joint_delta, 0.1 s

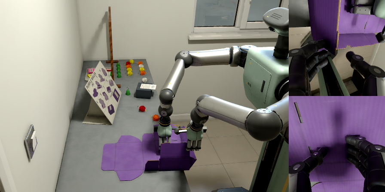R joints 87 15 -111 80 -68 1 69, 551 -76 21, 0 0 -100, 6 100 0, 38, tips 0 -28 145, 23 25 147, 0 28 147, -23 28 146. L joints 100 40 -109 119 -54 7 -104, 448 67 149, -3 -37 -93, -5 -93 37, 37, tips 0 28 145, 23 -26 147, 0 -26 146, -23 -26 147. Torso joints 756. Base. Camera 805 1051 981, -11 -86 -49, -99 12 1

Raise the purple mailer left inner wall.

R494496494493501499497501t500499500i500499500m500501500r500504501 L525551484511496525465501t500500500i500502499m500499501r500499500 B500500500
